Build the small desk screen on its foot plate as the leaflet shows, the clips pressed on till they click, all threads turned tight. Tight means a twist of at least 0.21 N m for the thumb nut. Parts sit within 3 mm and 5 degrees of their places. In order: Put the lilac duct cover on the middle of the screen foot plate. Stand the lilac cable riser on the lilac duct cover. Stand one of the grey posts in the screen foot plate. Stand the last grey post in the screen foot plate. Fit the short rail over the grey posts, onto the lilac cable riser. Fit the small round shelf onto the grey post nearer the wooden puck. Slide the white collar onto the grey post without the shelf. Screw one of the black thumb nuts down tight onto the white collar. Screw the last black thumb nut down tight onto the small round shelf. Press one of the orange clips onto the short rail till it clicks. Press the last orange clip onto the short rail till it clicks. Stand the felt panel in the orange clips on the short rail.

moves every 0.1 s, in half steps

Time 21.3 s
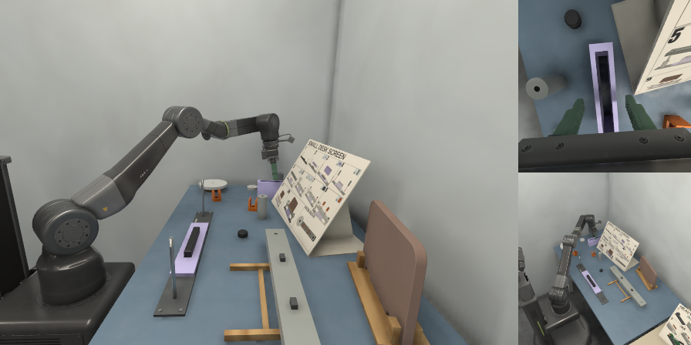C514 R520577530516599500500500400060e438515473

hold
hold
R507498496
R513496495
R512498496
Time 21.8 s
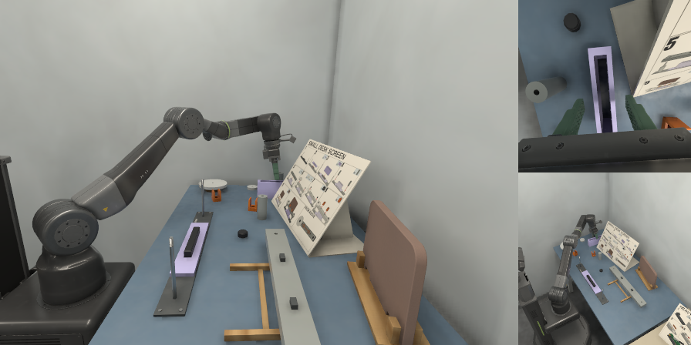C514 R522576530516599500500500400060e439516473

hold
hold
hold
R497524499
R498550501
R498560501
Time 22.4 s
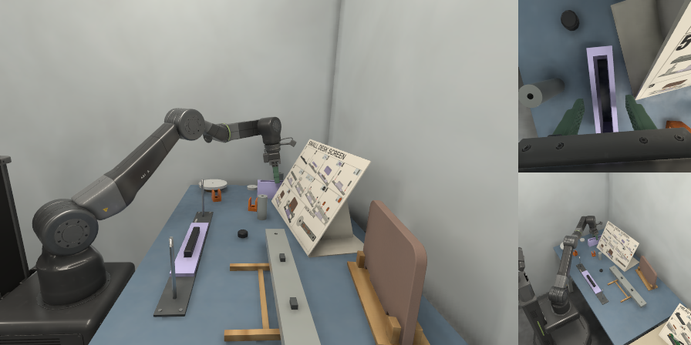C514 R522582530516599500500500400060e440517473

R499550498
R498528496
R499508498
R497498499
R497498499502500499460
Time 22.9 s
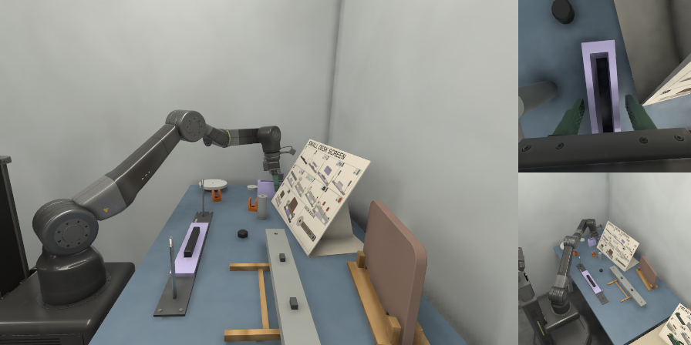C514 R522589530516599500500500400060e440518474

R498498496502500499460
R499496498500500500460
hold
R497498499499500498461
hold
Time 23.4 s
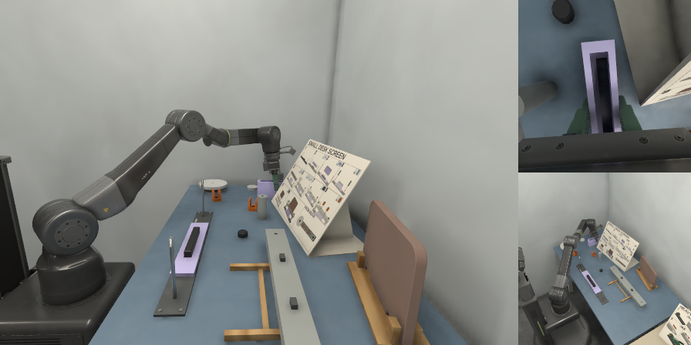C514 R522589530517599500500500400035e440518474

hold
hold
hold
hold
R497470499
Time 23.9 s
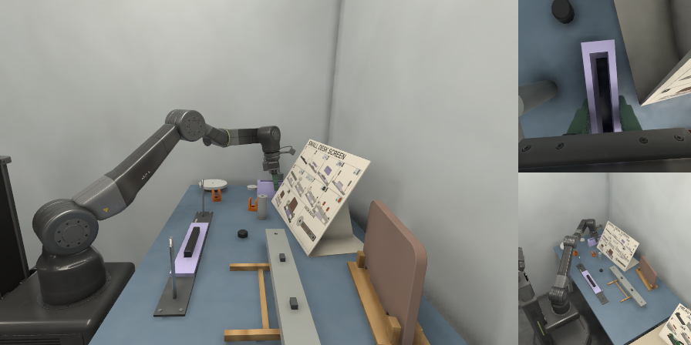C514 R522589530516599500500500400035e440518474

R495438498
R487408497
R483398498
R479394498
R477394494500498500500
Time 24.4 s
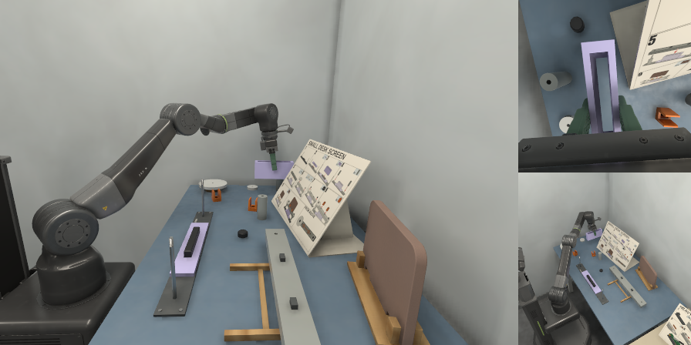C514 R518564530517599500500500400035e437513472

R467402479500488500500
R456416462500478500500
R443446442500466500500
R437480427501458502500
R435504419501454502500
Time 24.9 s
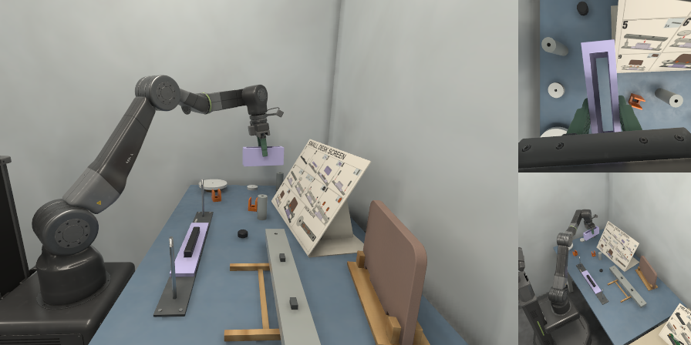C514 R505550517516599505528500404035e425494458

R435516417500452500500
R435520417500452500500
R436520416498452501500
R440520414498454501500
R443518412500458500500
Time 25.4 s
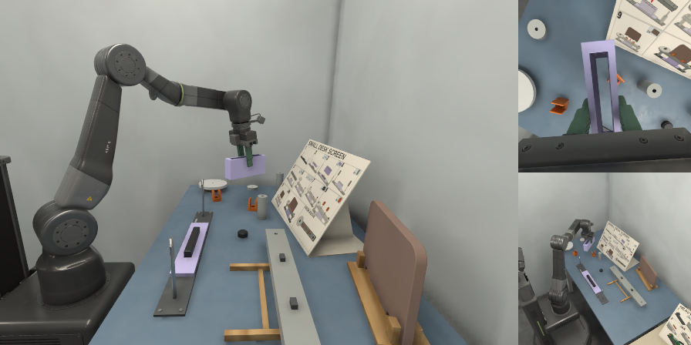C514 R489556494512599512567500426035e409478437

R446516409500460500500
R450516407498462501500
R455514404498466501500
R460512401500468500500
R462512400500468500500
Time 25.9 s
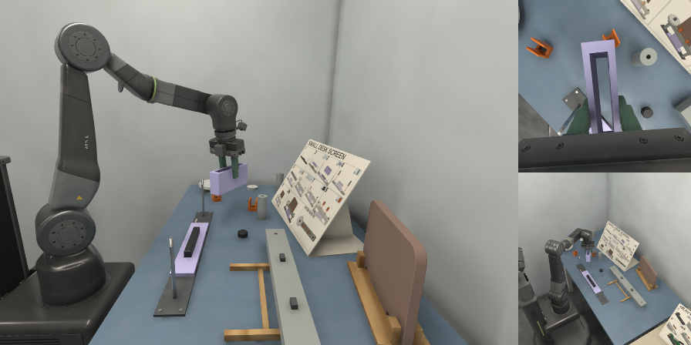C514 R477561469508598515587500452035e397471420

R460512401500470500500
R460512401498470501500
R460512401498470501500
R462514400497470499500
R463514402499470498500
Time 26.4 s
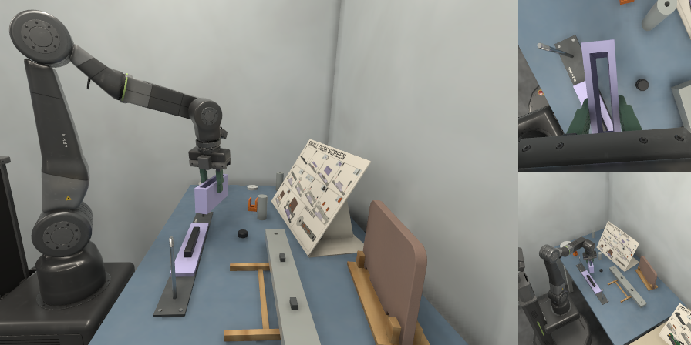C514 R466565442504598517598500478035e384469408

R461512403500468500500
R461514403498468501500
R464524408498472501500
R469536422498474501500
R480546452498482501500
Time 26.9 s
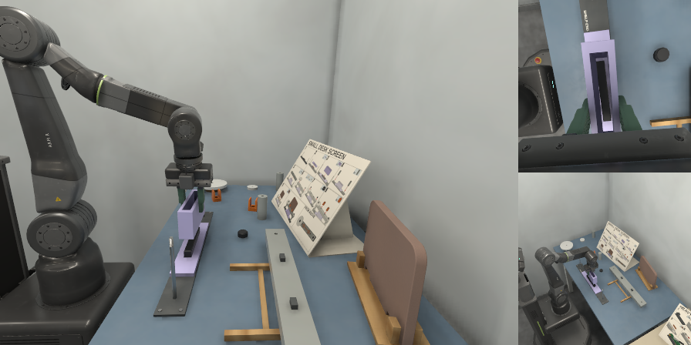C514 R457572419499598518600500504035e376469405

R491548482
R497530499
hold
R500500500
hold
hold
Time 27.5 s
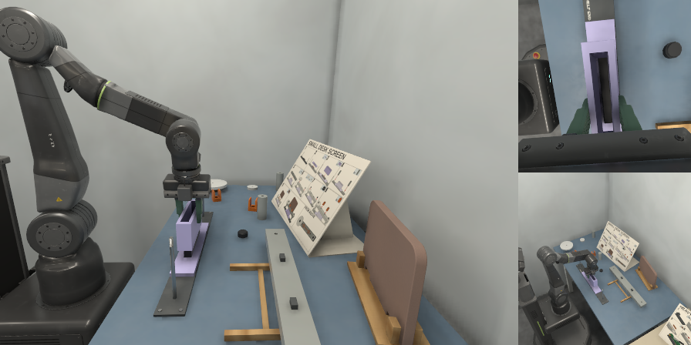C514 R456578418499599517600500505035e379469406

R501504506
R501512511
R500516509
R499516503
R500514500
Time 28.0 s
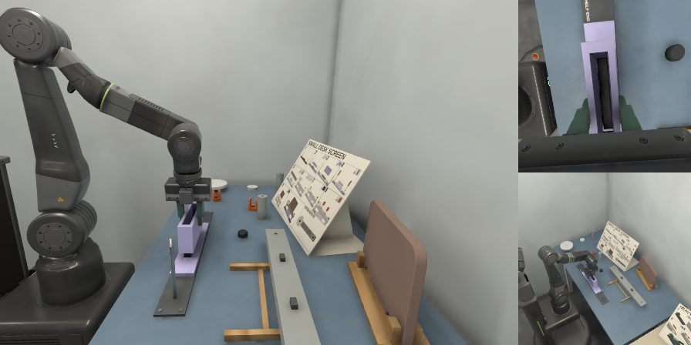C514 R457581420499599517600500505035e382469406

R499512498
R499510498
hold
hold
hold
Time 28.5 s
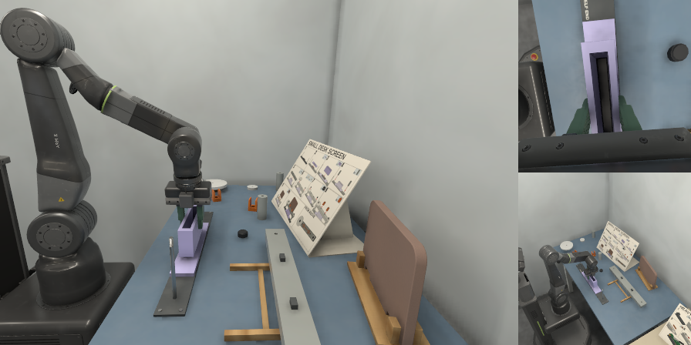C514 R457583420499598517600500505035e383469407

R499508498
R499516498
R499512498
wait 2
R499500498500500500515
hold
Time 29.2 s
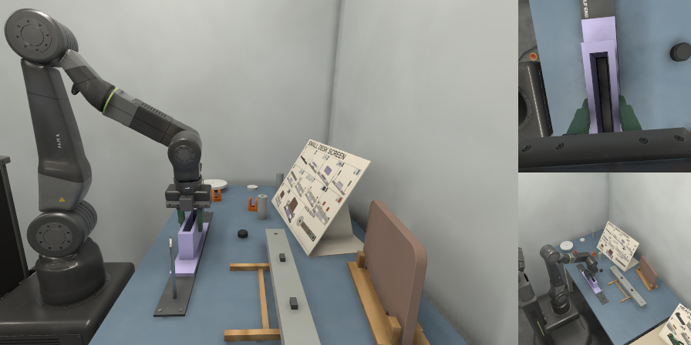C514 R457585420499599517600500505035e385469407

hold
R499500498
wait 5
R500500500
R501502502
hold
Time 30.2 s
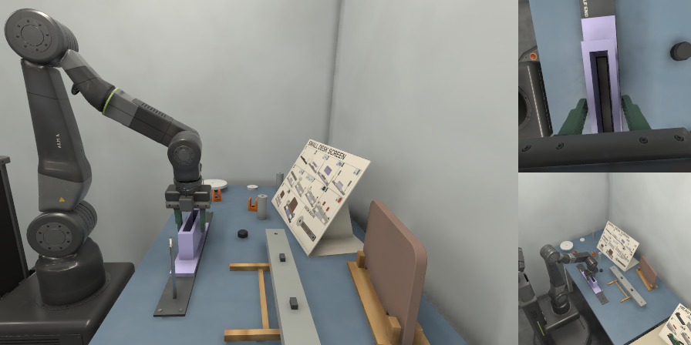C514 R457585420499599517600500505050e385469407

hold
hold
R500470500
R501438502
R507422510
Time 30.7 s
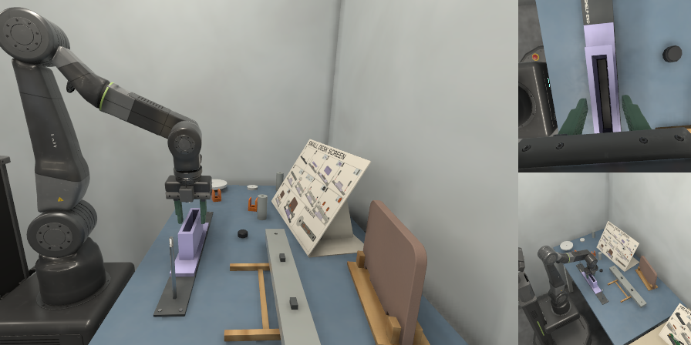C514 R457577420499599517600500505050e381469406

R516426523502504499500
R530454554504510500500
R543486584507512501500
R551504600507514501500
R552504601507514501500
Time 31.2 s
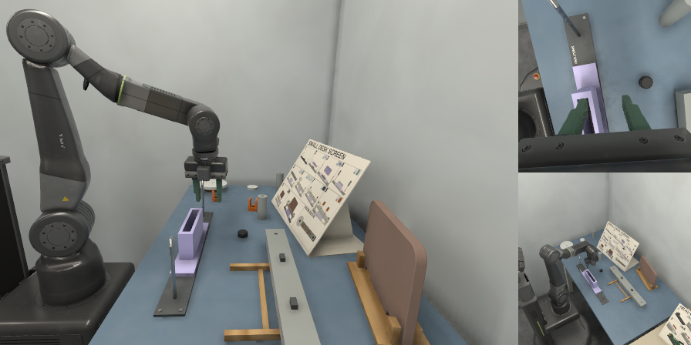C514 R467569439501598521600500496050e385469408

R550504602506514499500
R552504601508514498503
R551502600508516498500
R551502600508516498500
R552504601508514498500
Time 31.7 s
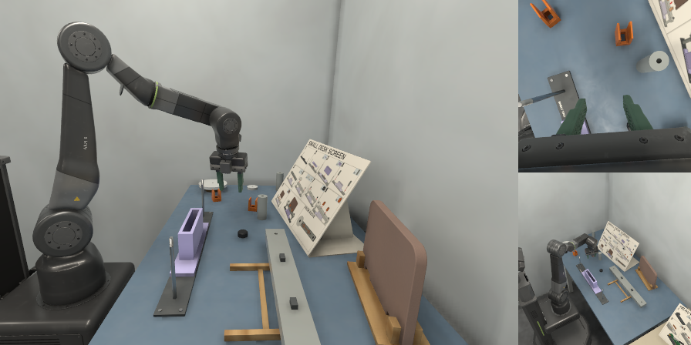C514 R481570466505596526598500482053e399472418

R552504601510514497500
R551502600510514497500
R552502597508516498500
R553502599508516498500
R551502600507514496500
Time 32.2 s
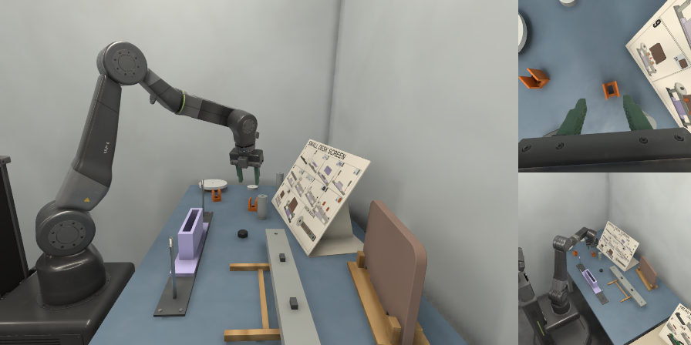C514 R495571493510594532595501469053e413478432

R550502598507514496500
R552502597509514495503
R552502597509514495500
R550500598507514496500
R550500598507514496500
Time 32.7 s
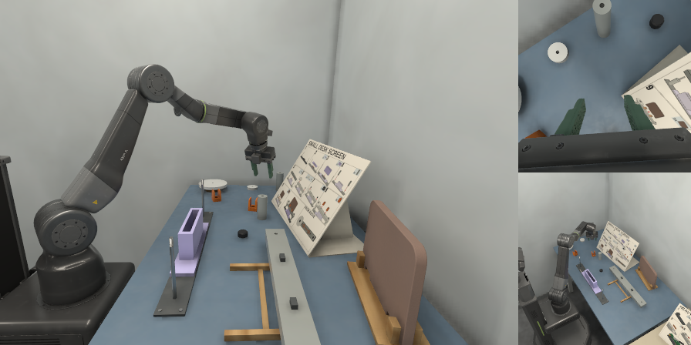C514 R509572520517592535590500457056e424488448

R552500597507514496500
R552500597507516496500
R551500595509516495500
R549500596508514494500
R549500592506512495500
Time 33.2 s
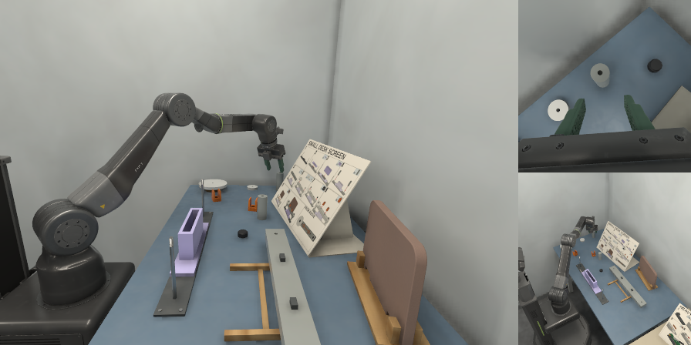C514 R522572547525589538583500445056e434505466

R541502576504512495500
R530500554505510497500
R515496528
R505496509
hold
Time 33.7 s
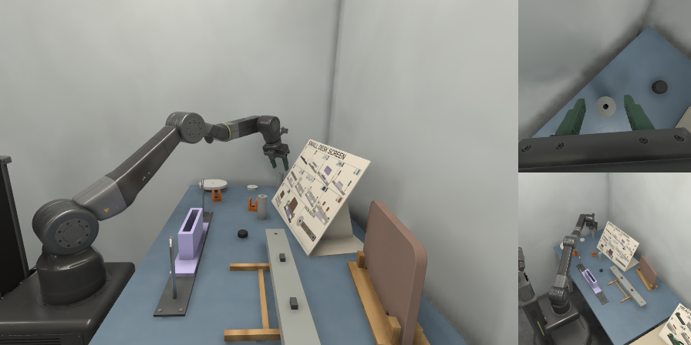C514 R528573557528588538580500440056e440520476

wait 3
R498496496
R498494496
hold
hold
R496498497
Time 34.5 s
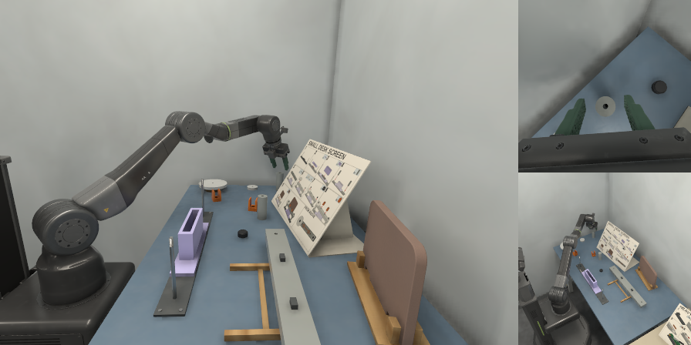C514 R528572557528588538580500440056e440520475

hold
R496508497
R496528497
R497542499
R499542498
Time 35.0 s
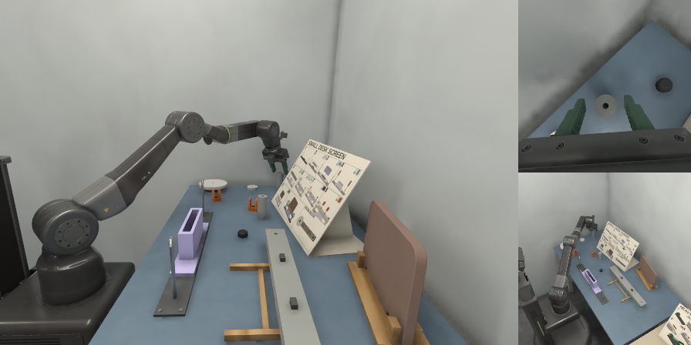C514 R528579557528588538580500440056e440519475

R499530498
R498512496
hold
hold
R499498498500500500460
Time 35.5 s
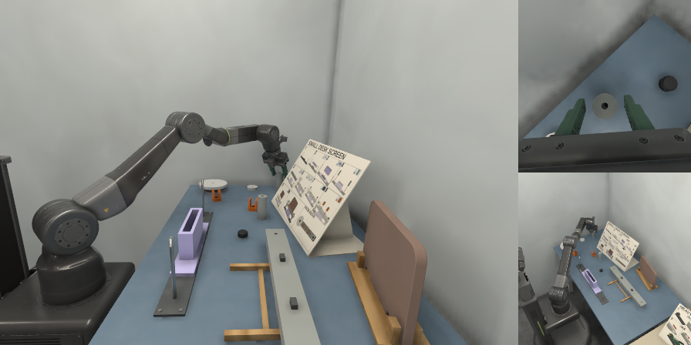C514 R528582557528588538580500440056e440520476

R499498498500500500460
R497498499500500500460
hold
R499496498501500497460
R499498498502500499466
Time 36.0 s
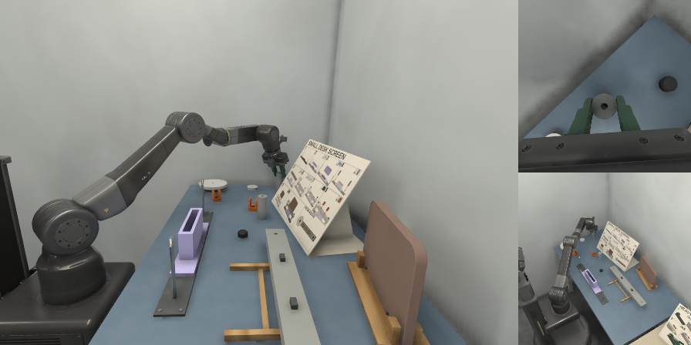C514 R528582557529588539580500440033e440520476

R496498497500500500500
hold
R499498498
hold
hold
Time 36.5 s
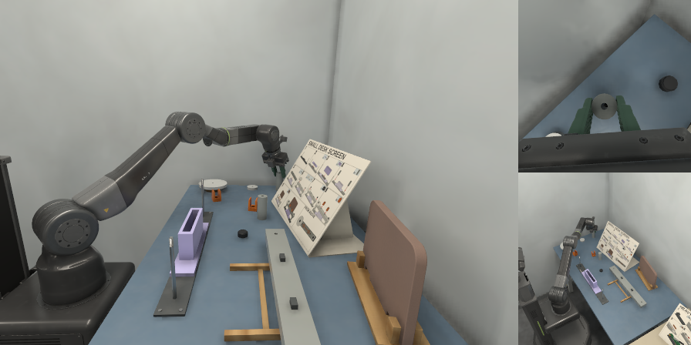C514 R528582557528588538580500440033e440520476

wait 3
R494472492
R486448482
R465440458500498500500
R444454435500496500500
R433458422500496500500
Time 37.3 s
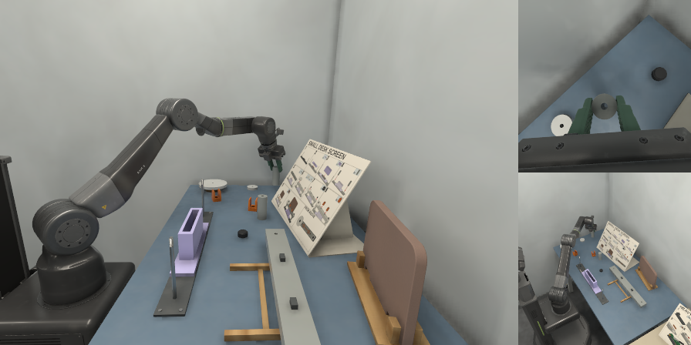C514 R521573549528588539581500442033e433506468

R432462420500496500500
R433466422500496500500
R433464422500496500500
R432464420498496501500
R432464420498494501500
